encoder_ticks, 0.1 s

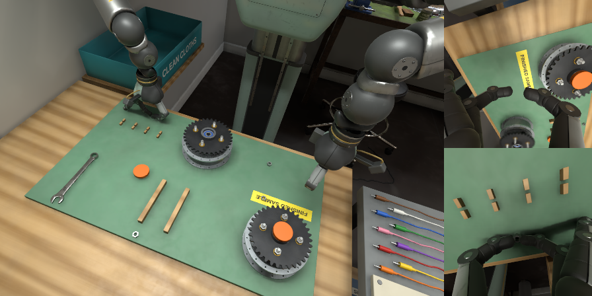R joints 88 68 -123 129 -62 -22 -115, 324 -319 14, 0 0 -100, -16 -99 0, 7, tips 0 -14 128, 23 98 134, 0 11 130, -23 97 134. L joints 111 41 -122 117 -67 6 -35, 463 209 145, 0 0 -100, 95 -31 0, 16, tips 0 18 129, 23 -102 129, 0 -16 131, -23 -102 130. Torso joints 761. Base. Camera 869 65 626, -64 -15 -76, -34 94 10
3050,2826,647,3517,1340,1799,739,7,0,-14,128,23,98,134,0,11,130,-23,97,134,3311,2510,662,3383,1282,2118,1653,16,0,18,129,23,-102,129,0,-16,131,-23,-102,130,761,0,0,2048

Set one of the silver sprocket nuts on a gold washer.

3051,2829,648,3517,1342,1802,736,0,0,-12,127,23,92,138,0,7,128,-23,92,138,3311,2509,662,3383,1282,2118,1653,17,0,18,129,23,-102,129,0,-15,131,-23,-102,129,761,0,0,2048
